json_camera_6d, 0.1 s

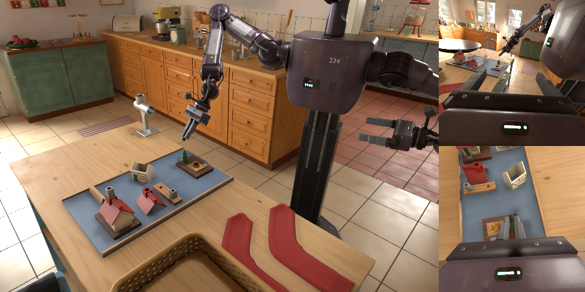R -138 -46 1210, -48 87 6, -63 -39 67, 9. L 457 -54 899, -84 -21 51, 54 -47 70, 110. Base. Camera 712, 1 -87 -50
{"right": {"position": [-0.138, -0.046, 1.210], "rotation": [-0.608, -0.288, -0.740, -0.629, -0.394, 0.670], "gripper": 0.009}, "left": {"position": [0.457, -0.054, 0.899], "rotation": [-0.087, -0.858, -0.506, 0.542, -0.467, 0.698], "gripper": 0.110}, "base": [0.000, 0.000, 0.000]}

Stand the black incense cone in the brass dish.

{"right": {"position": [-0.133, -0.045, 1.203], "rotation": [-0.633, -0.225, -0.741, -0.640, -0.387, 0.664], "gripper": 0.007}, "left": {"position": [0.456, -0.054, 0.899], "rotation": [-0.087, -0.858, -0.506, 0.542, -0.466, 0.699], "gripper": 0.110}, "base": [0.000, 0.000, 0.000]}
